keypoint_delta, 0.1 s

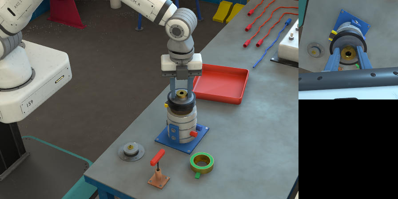R 44 804 1062, -2 100 0, 100 2 0, 36. Camera 971, -4 61 79, 100 6 0

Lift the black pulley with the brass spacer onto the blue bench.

R498489500519502521487500476
